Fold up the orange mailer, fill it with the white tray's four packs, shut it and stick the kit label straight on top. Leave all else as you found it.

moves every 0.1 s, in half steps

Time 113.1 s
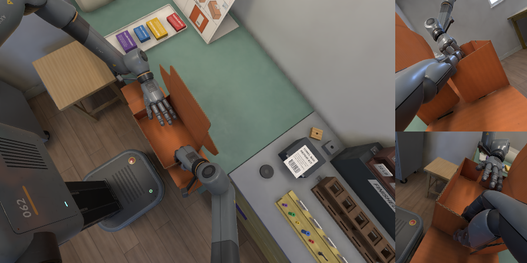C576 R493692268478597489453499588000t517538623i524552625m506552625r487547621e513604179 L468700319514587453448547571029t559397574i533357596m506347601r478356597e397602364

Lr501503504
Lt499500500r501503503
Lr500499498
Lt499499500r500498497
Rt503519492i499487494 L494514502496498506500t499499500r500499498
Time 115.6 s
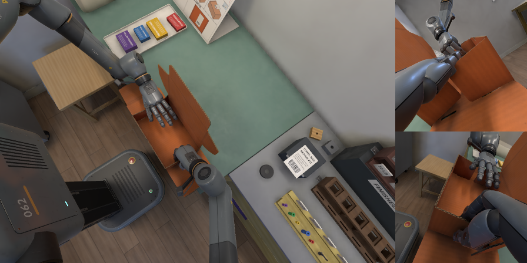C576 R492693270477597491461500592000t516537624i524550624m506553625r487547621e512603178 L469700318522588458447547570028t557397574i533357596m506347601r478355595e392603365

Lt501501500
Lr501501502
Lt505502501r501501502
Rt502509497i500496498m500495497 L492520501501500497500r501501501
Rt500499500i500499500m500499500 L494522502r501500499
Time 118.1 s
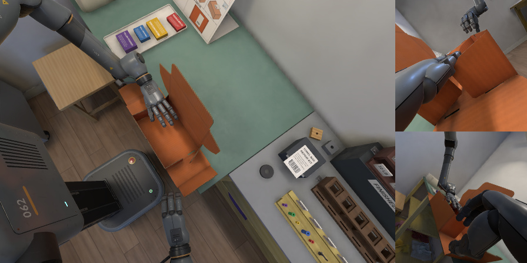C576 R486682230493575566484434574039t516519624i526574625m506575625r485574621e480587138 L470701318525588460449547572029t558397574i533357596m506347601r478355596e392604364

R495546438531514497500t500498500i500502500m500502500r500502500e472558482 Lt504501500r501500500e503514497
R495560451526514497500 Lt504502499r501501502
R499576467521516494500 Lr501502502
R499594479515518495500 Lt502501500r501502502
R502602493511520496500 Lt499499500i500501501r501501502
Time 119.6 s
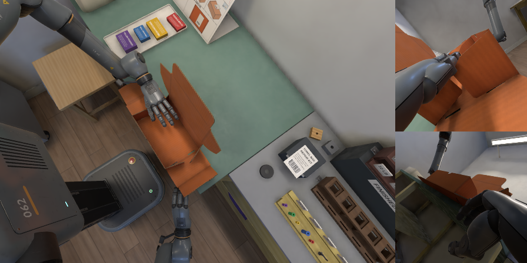C576 R494718238508556583489418556043t516517624i526576625m506577625r485576621e470636149 L471701319525588460449547572028t556397574i533358596m506347601r478356597e393604364

Lr501500500
Lm500501502r501500500
Lt503501500m500500501r501500500
R503498501500498500500t501498500i500502500m500502500r500502500 Lt503501500r501500501
R501494502497496499500 Lt504501500r501500501
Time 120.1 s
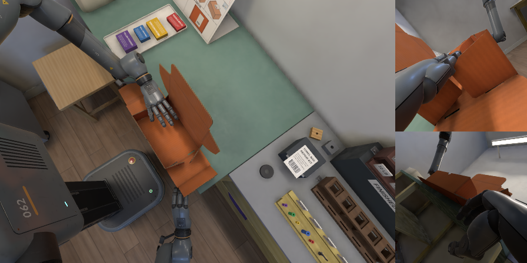C576 R494717238508556583488418556044t517516624i526577625m506577625r485577621e470636149 L470701319525588460449547572028t559397574i533358596m506347602r478355596e392604364

R499488504496494499500r500502500e518482496 Lm500501501r501501501
R500480506493488498500t500499500e525472493 L493522505t504502500m500502501r501502502
R501472508492484496500t500498500i500502500m500502500r500502500 Lr501502502
R501466508490480497500t500497500r500502500 Lt502501500m500499498r501500500
R502462510490478497500t500498500i500502500m500503500r500502500 Lt501500500r501500499
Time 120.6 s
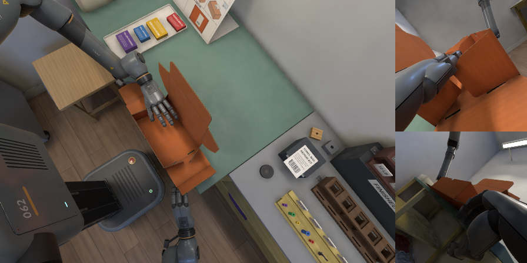C576 R493710239498561579478423559048t517514624i527579625m506578625r484580621e476628147 L471701319525588460449547572028t560397574i533358596m506348602r478356598e393604364

R503462509492476496500m500504500 Lm500498498r501499499
R506464511492476496500t500499500i500502500m500506500r500502500 Lr501499499
R507464512491476499500m500506500 Lr501500501
R507462512492476501500t500498500m500507500 Lr501501501
R506464517492480503500t500497500i500502500m500508500r500502500 Lr501501501
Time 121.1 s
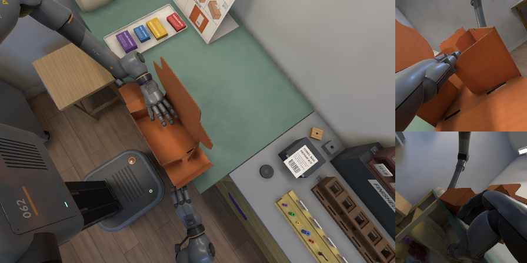C576 R494700240482567572464427558053t517512624i527581625m506581624r484582621e485618148 L471701319525588459449548571028t558397574i533358596m506347601r478356597e392604364

R504464522493486505500m500508500 Lt501501500r501500500
R503468525496490506500t500497500i500503500m500509500r500503500 Lr501500500
R503472526498492505500m500509500 Lr501501501
R503478525498494505500 Lt501501501r501501501
R500486519498496505500m500507500 Lt503501501m500500501r501500501
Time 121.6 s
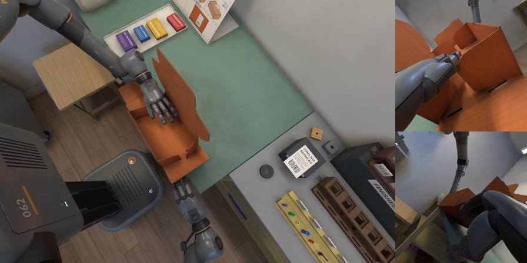C576 R494693244474567569462427557060t517509624i527584625m506586624r484585621e489614149 L471700320526587459448549570029t558397574i533358596m506347601r478356597e392604364

Lr501500501
R502498510m500505500 Lt501500500m500501501r501501501
Rm500503500 Lm500502502r501500500
Lm500502502r501500500
Rm500502500 Lm500501500r501500499
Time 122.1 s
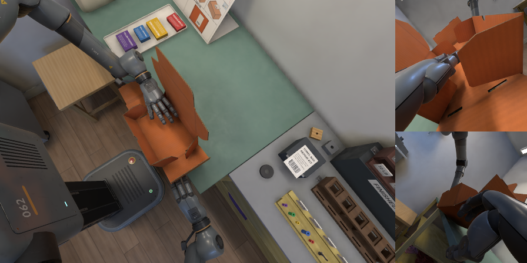C576 R494693245473567569462426556061t517509624i527584625m506587625r484585621e490614150 L471700320528587459449550570028t560397574i533358596m506348602r478355597e391604364

Lr501500499
Rm500502500 Lm500499499r501500500
Rm500502500 Lr501501501
Lt499500500r501501502
Rm500502500 Lr501501501
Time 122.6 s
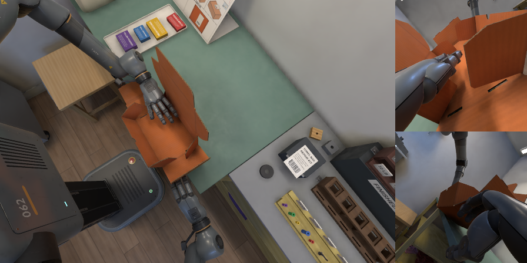C576 R494693245473567569462426556060t517509624i527584625m506585625r484585621e489614150 L471700320528587459449550570029t559397574i533358596m506347601r478356597e391604364

R502500506t500501500i500499500m500500499r500498500 Lt499500500m500501501r501500500
R503504503r500496500 Lr501500500
R503510497499502498500t501513499i499493500m500497500 Lr501500500
R504520488501504496500t502528495i499485498m500493499 Lr501500500
R505528479501506496500t503537491i498479497m500490499r500495500 Lr501500500
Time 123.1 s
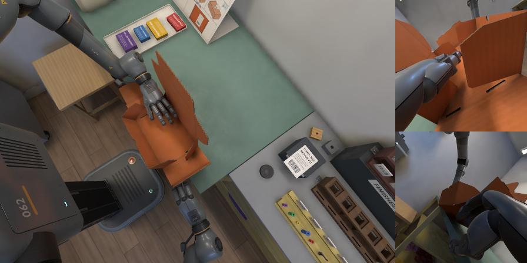C576 R495696242476567570462427557031t518527622i526573624m506576623r484581621e489615149 L470701319528587459449549571028t558397574i533358596m506347602r478356597e391605364

R509530471501506496500t502525493i499483497m500490499 Lr501500501
R512528468501506496500t498483504i501507502m500503502 Lr501501501
R517518466499506496500i501513502m500507502 Lr501501501
R522508460496504499500t498485505i500504502m500501501r500498500 Lr501500500
R526488459492500501500m500495500r500495500 Lr501499500
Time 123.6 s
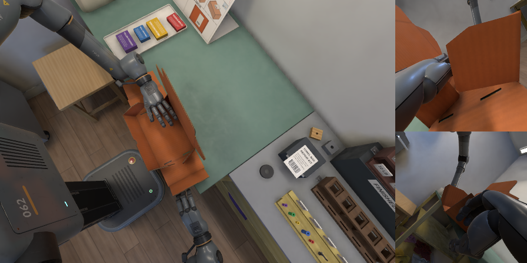C576 R499700232481569570463429560035t517522624i526572625m506574625r485576621e486615147 L470702318526588460449548572028t558397574i533358596m506347602r478356597e392605364

R530464459485496501500m500495500 Lr501500500
R531442474479492501500i500499500m500498500r500495500 Lr501500500
R528428490475490501500t500505499i500497499r500496500 Lr501501501
R524420506471490498500t500501500i500499500m500499500r500499500 Lr501500500
R519420518469490496500t500502500i500498500r500498500 Lr501500500
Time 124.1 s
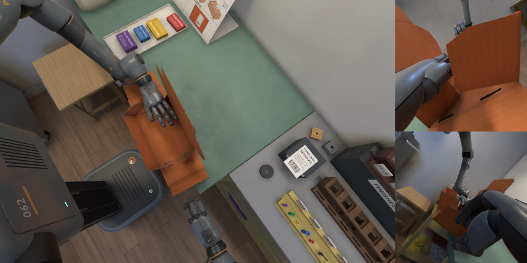C576 R506682227477583551457444571026t517527623i525568625m506570625r485570621e489595145 L470702318526588460449548572028t558397574i533358596m506347602r478356597e392605364

R513432536469492496500t500498500i500501500m500498500 Lr501500500
R510446552469494492500m500498500 Lr501500500
R504462571473496489500 Lr501501500
R499476585474500486500 Lr501501500
R497486591473500484500 Lr501500500
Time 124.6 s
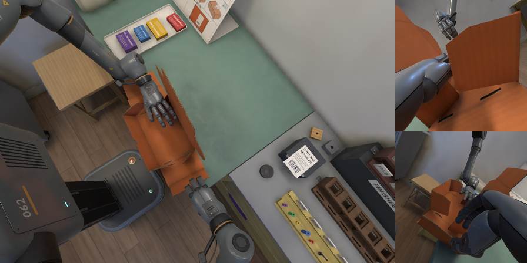C576 R507671244484596525450471581027t517525623i525568624m506568625r485568621e493587148 L470702319526588460449548572028t558397574i533358596m506347602r478357597e392605364

R497488586475500484500 Lr501501501
R499490566481502488500 Lr501501502
R499494545487502492500e529504532 Lr501501502e506506498
R500498523492500496500 Lr501501502
Lr501499500
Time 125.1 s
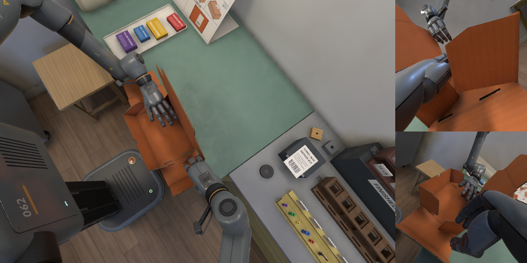C576 R506669257493599511448487584027t517525623i525568624m506568625r485568621e502590157 L470702319526588460449548572028t558397574i533358596m506347602r478357598e392605364

R501502502 Lr501499499
Lr501499499
Lr501500500
R501502502 Lr501498498
R495504508499502498500 Lr501498497
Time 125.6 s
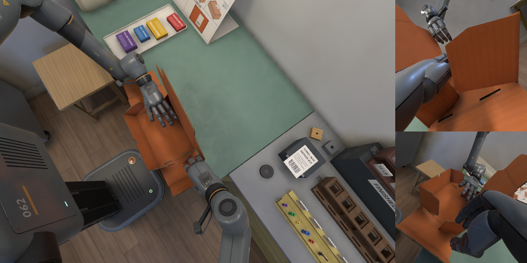C576 R506669257493599512448487585027t517525623i525568624m506568625r485568621e502590157 L470702319526588460449548572028t558397574i533358596m506347602r478356598e392605364

R486508520499502492500 Lr501498498
R471514538496504484500 Lr501499498
R462518554496506478500 Lr501498497
R460522555498506477500 Lr501499497
R466524548497506480500 Lr501498497
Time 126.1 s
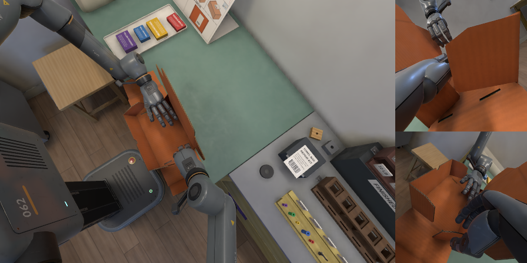C576 R498674268510599509451497587027t517525623i525568624m506568625r485568621e506591163 L470702319526588460449548572028t558397574i533358596m506347602r478357599e392605364

R482530532497504486500 Lr501498496
R496536518 Lr501498496
R503540508 Lr501498495
R506540504500500500500 Lr501497495
R508538504 Lr500497493
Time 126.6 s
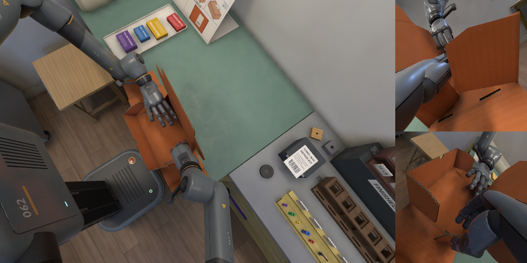C576 R497684272515599508452500588027t517525623i525568624m506568625r485568621e510596170 L470702319526588460449548572028t558397574i533358596m506347602r478356598e392605364

R508536504 Lr500496492
R506528504 Lr500496492
R503518503 Lr501498494
R503510501 Lr501499498
Lr501501500
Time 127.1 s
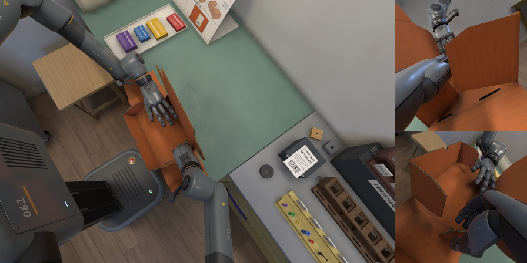C576 R498689272515599508452500588027t517525623i525568624m506568625r485568621e510600172 L470702319526588460449548572028t558397574i533358596m506347602r478352589e392605364

Lr501501502
Rt500503500i500496500m500496500r500496500 Lr501501503
Rt500504500m500495500r500495500 Lr501501503
Ri500496500m500495500r500495500 Lr501501503
Rt500503500i500496500m500495500r500495500 Lr501501503
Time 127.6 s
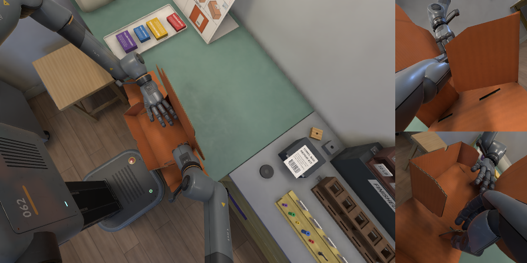C576 R498689272515599508452500588019t517529623i525564624m506563625r486563621e510600172 L470702319526588460449548572028t558397574i533358596m506347602r478353592e392605364

Rt500503500i500496500m500495500r500495500 Lr501501503
Rt500503500i500496500m500495500r500495500 Lr501502503
Rt500503500i500495500m500495500r500499500 Lr501501502
R503502501t500499500i500495500m500495500 Lr501502502
Ri500495500m500495500r500501499 Lr501501502
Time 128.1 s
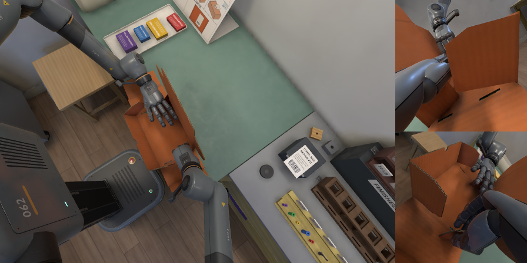C576 R498689272515599508452500588010t517530623i524557625m506555625r486561621e510600172 L470702319526588460449548572028t558397574i533358596m506347602r478355596e392605364

Ri500495500m500495500 Lr501502503
Rt500499500i500495500 Lr501502503
Rt500504499i500499499m500499499 Lr501502503
Rt501513497i500496498m500497498r500499500 Lr501501502
Rt501515496i500495497m500496497 Lr501501501
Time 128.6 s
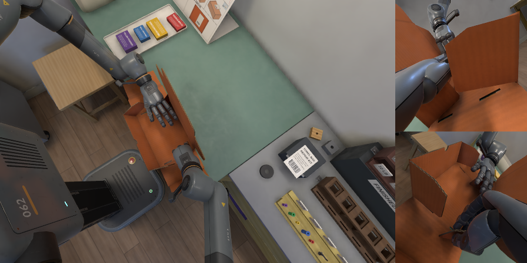C576 R498689272515599508452500588004t517533623i524552623m506554625r486562621e510600172 L470702319526588460449548572028t558397574i533358596m506347602r478356598e392605364

Rm500495497r500498500 Lr501500500
Rt502513496i500495498m500492496r500497499 Lr501501501
Rt502516494i500495497m500490495r500495498 Lr501499498
Rt502519493i499493497 Lr501498498
Rt503521491i499492496m500489494 Lr501498497
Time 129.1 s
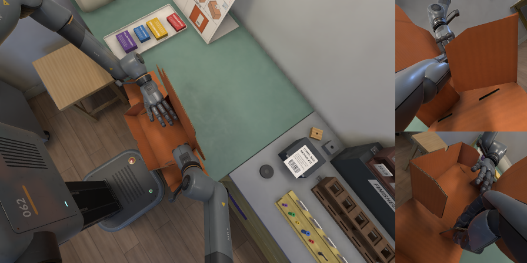C576 R498689272515599508452500588000t517536622i524549622m506554625r486561620e510600172 L470702319526588460449548572028t558397574i533358596m506347602r478358600e392605364

Rt503523490i499491496m500488494 Lr501497496
Lr501498497
Rt504524490i499489495m500487494 Lr501497496
Ri499488495m500486494r500496499 Lr501497495
Lr501497495
Lr501497494
Lr501497494
R507502502 Lr501496493
R511502502 Lr500496492
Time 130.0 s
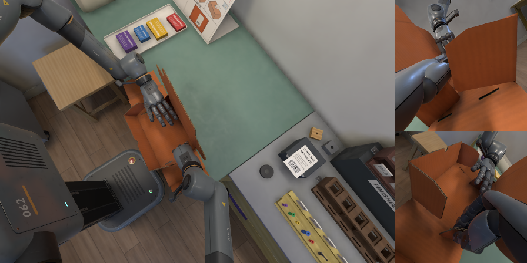C576 R498689273515599508452500587000t516536622i524548622m506553625r486560620e510600172 L470702319526588460449548572028t558397574i533358596m506347602r478355597e392605364

R515502505 Lr500495491
R520502508499500503500 Lr501496491
R522502507 Lr501499496
R522504507 Lr501500500
R520504508500500500500 Lr501501502
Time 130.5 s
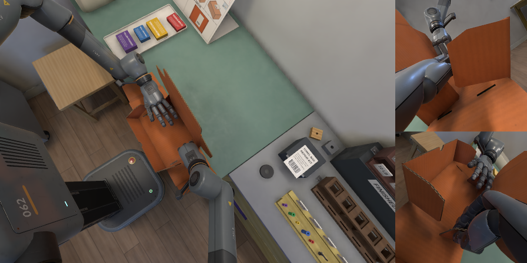C576 R503689274514599508451500587000t516535622i524547622m506553625r486560620e510602173 L470702319526588460449548572028t558397574i533358596m506347602r478351589e392605364

R517504507 Lr501501503
R515504505 Lr501502503
R510504503 Lr501502504
R507504502498502501500 Lr501502503
Lr501502503
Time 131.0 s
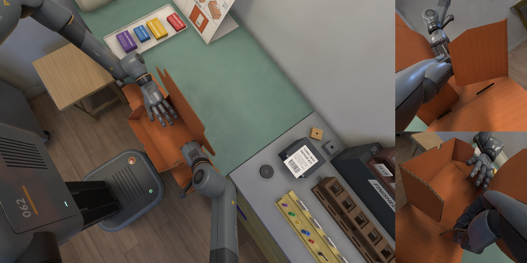C576 R504689275513599508450500587000t516535622i524547622m506553625r486560621e511603174 L470702319526588460449548572028t558397574i533358596m506347602r478354593e392605364

Lr501502503
Lr501501503
L496510499r501501503
L497506499498500501500r501501502
L499498498r501502502
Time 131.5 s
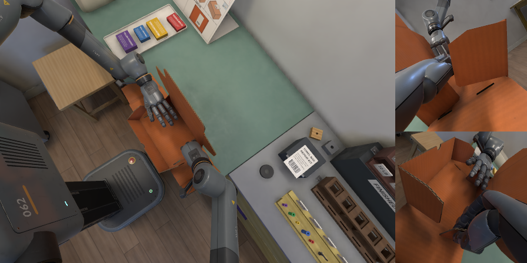C576 R505689275513599508450500587000t516535622i524547622m506553625r486560620e511603174 L470702319526588460449548572028t558397574i533358596m506347602r478355596e392605364

L497488499499500503500r501501502
L494474502498498505500r501501501
R499504498500502500500 L488456502496498506500r501500500
R497504499500506500500 L477452500494498506500
R496504499500508500500 L459462498496500506500
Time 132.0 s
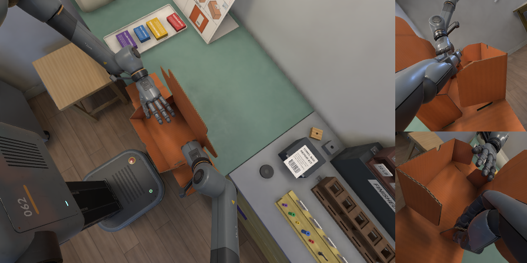C576 R505689275514599507453500588000t517535622i524548623m506552625r486557620e511602174 L466692319522588458446547570028t558397574i533358596m506347602r478356597e388598366

R496504501500508500500 L443478495497500503500
R496504501500508500500 L435490496
R496504499 L439498497
L456500495
L473500497
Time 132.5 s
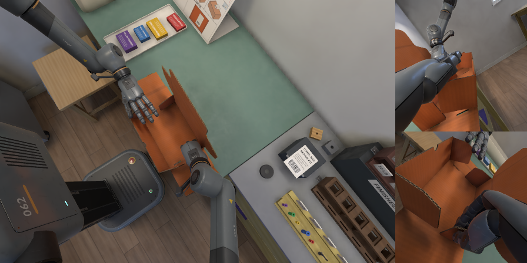C576 R504689276514599507457500590000t517535622i524548623m506551625r487557619e511601174 L451690318522588457446548569028t558397574i533358596m506347602r478356597e376593366

L489500500
hold
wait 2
L500500500
L497500499
Le504496501
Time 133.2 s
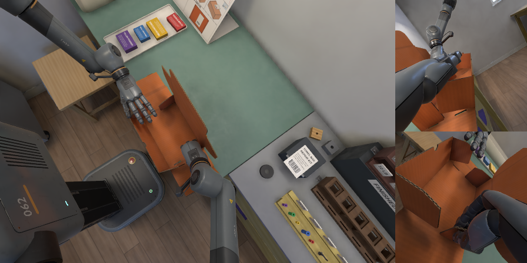C576 R504689276514599507457500590000t517535622i524548623m506552625r487557619e511601174 L450690317521588457446548569028t558397574i533358596m506347602r478356597e375592366

hold
L500500500
hold
hold
R498508501 L505504502
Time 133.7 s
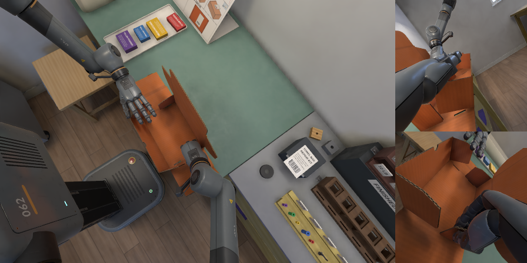C576 R504689276514599507457500590000t517535622i524548623m506551625r487557619e511601174 L450690317521588457446548569028t558397574i533358596m506347602r478356597e376592366

R497512503t505525490i499488494m500489494 L514508503500502500500
R497516503 L525514506500504500500
R495520504 L536520510500506500500
R497520503 L542522510499506503500
Rt503528488i499489495m500492496 L544522510
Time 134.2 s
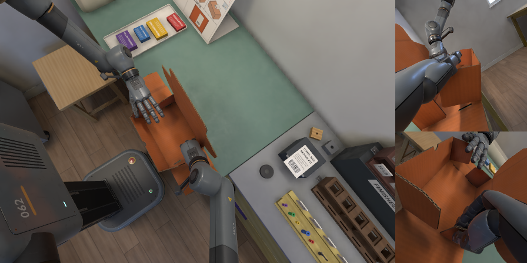C576 R504689277514599507457500590000t517535623i524548622m506551624r487557619e511602176 L458695319519587455448547571028t558397574i533358596m506347602r478356597e384596366

L543520508499502503500
R497520499 L538518505498500505500t499499500
L530522502498498505500
L521524499498498505500
L510526498
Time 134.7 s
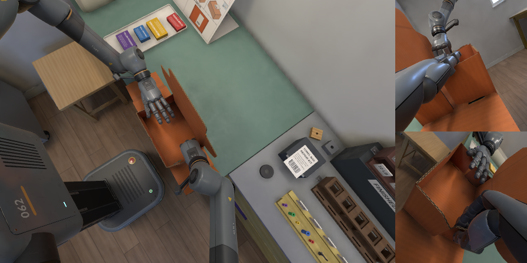C576 R504689277514599507457500590000t516535622i524548623m506551624r487557619e512602176 L466699319515587453446547570027t557396574i533358596m506347602r478356597e393601365

L502528499499500503500t502501500
L499524498
L497524499t501501501
hold
hold
R501516497t504525489i499490494 L496524499503500501500
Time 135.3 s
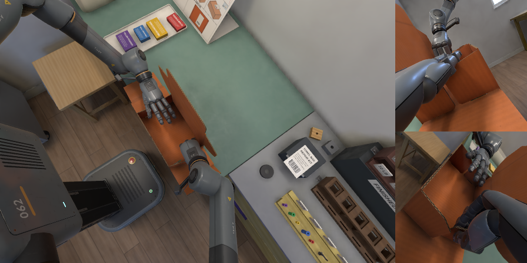C576 R503689277515599508457500590000t516536622i524548623m506551625r487557619e512602176 L467700319514586452446548569028t558397574i533358596m506347602r478356597e395603364

R501512497t504522491i499492496m500492496
R501504497t503520492i499493496m500493496 L496526499
R503496497t503518493r500501501 L494526500502500499500
R504492499t502517494i499493497
R503492501t502516494m500492496
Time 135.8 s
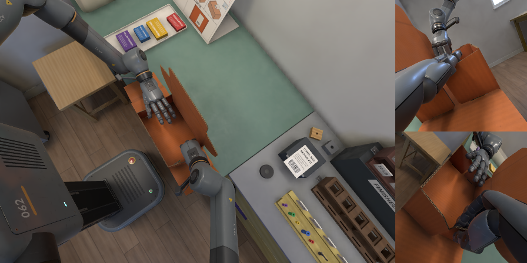C576 R504688276514599507456500590000t516536622i524549623m506553625r486558620e511601175 L467700319513586451445547569028t560397574i533358596m506347602r478356597e396603364

Ri499494497r500499500 Lt498500501
Rt502515495 L493526498
R503498501 Lt497500502
hold
Rm500492496r500499500
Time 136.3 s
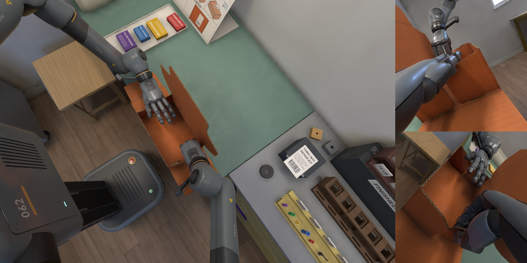C576 R504688276514599507456500590000t516536623i524549623m506553625r486558621e511601175 L467700319513586451446548569028t559397574i533358596m506347602r478356597e396603364

R503500503t502519493i499492497m500491495r500498499
R504498505t504530486i499486493m500487493r500496499 L496526499
R506496504t503525489i499488494m500490495r500497499 L496524499505498496500
R505496502t501508497i500496498m500496498r500499500 Lt497499500
Rt500499500i500501500m500501500r500501500 L496524499504500499500
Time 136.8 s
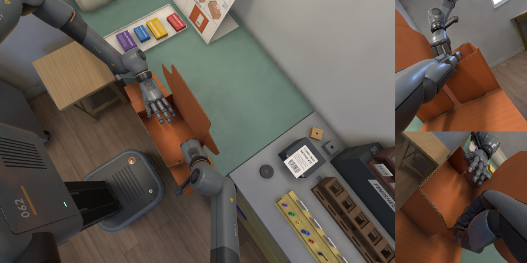C576 R504687277514599507456500590000t516536622i524549623m506553625r487557621e511600175 L467700320515586452446548569028t558397574i533358596m506347602r478356597e395603364

Rt500498500i500502500m500501500r500502500
Rt500498500i500502500m500502500r500503500
Rt500498500i500502500m500502500r500503500 L495524498
Rt500494500i501508500m500507499r499506500
Rt500492500i501512501m500511499r499507500
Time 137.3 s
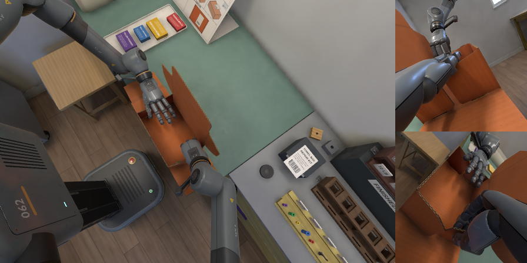C576 R504687276514599507457500590007t516532623i524553623m506557625r486562621e511600175 L467700319514586452446548569028t557397574i533358596m506347602r478356597e395603364

Ri501512501r500505500
Rt501497501 Lt499500501
Rt501500501i500504501
Rt501502501
R503500501t500502500
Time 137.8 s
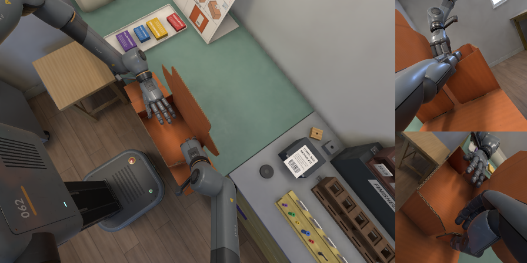C576 R504687276514599507457500590024t517526624i525566624m506566625r486567621e511600175 L467700319514586452446548569028t558397574i533358596m506347602r478356597e395603364

R502488499
R500472494
R500456483503500503500 Lr500499500
R504448471507498508500
R509460454511496513500
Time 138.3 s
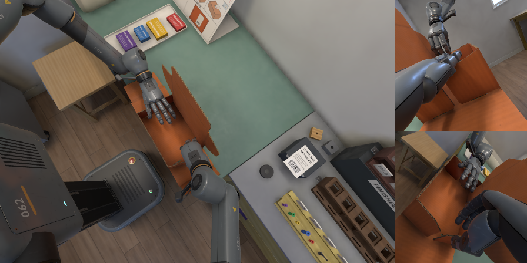C576 R504677272512599510456496590022t517527624i525566625m506566625r486567621e509595168 L467700319514586452446548569028t558397574i533358596m506347602r478355596e395603364

R518476443517496517500
R524488436523494522500 Lr500501501
R527494435525494523500
R530500436525494523500 Lt497500501
R531508440525494521500 Lr500500499
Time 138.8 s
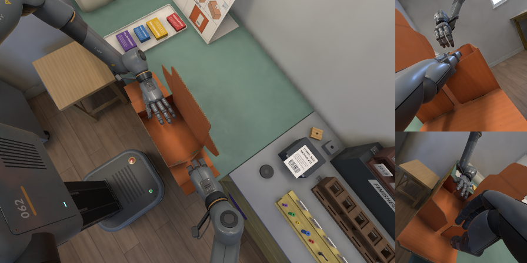C576 R509673255492595530455470584022t517528624i525566625m506566625r486567621e496595151 L467700319515586452446548569028t558397574i533358596m506347602r478356597e395603364

R536514440525494521500 Lr500499498
R536518440523494522500 Lt498500500r500499499
R533522445523496522500 Lt500500501
R528526454519496518500 Lt501500500
R517536470511496513500 Lt500500501
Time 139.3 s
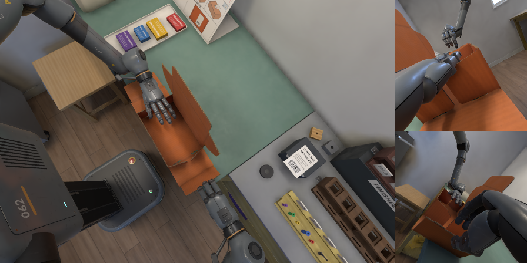C576 R517677240473583549459444572022t517528624i525566625m506566625r486567621e493603149 L467700319514586452446548569028t558397574i533358596m506347602r478355596e395603364

R509544484505498507500
R502544495 Lt499500501
R499544498500500500500
R498534501
R501522502
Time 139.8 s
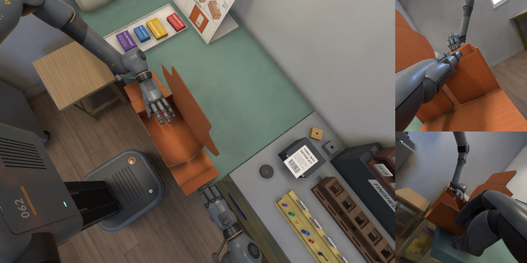C576 R517688238470581551460441570022t517528624i525566625m506566625r486567621e493612152 L467700319515586452446548569028t559397574i533358596m506347602r478355596e395603364

R503512501
hold
Lt499500500
hold
Lt498500500
Lt499500501
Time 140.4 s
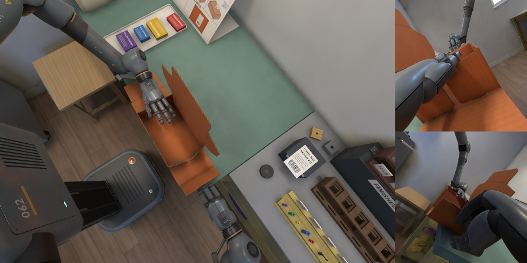C576 R517689238471581551460441570022t517528624i525566625m506566625r486567621e493613152 L467700319514587452446548569028t557396573i533358596m506347602r478355596e395603364

Lt498500501r500501500
R499500504 Lt500500501
R497498510501500502500 Lt499500501r500502500
R493494517503500503500t500497500i500503500m500503500r500503500 Lr500502501
R489488523506500504500m500504500
